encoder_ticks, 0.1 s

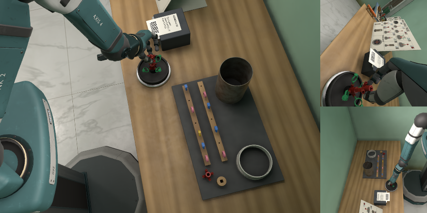R joints -41 47 122 -27 -28, 435 327 113, 25 -15 -96, 45 89 -2, 22, tips 14 27 125, 22 54 125, 4 74 125. Torso joints 791. Base. Camera 418 -187 945, 1 36 -93, 97 -22 -8
1578,2580,3433,1736,1733,22,14,27,125,22,54,125,4,74,125,791,0,0,2048

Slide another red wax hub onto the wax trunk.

1578,2613,3416,1728,1749,7,15,30,124,21,50,124,4,74,125,791,0,0,2048
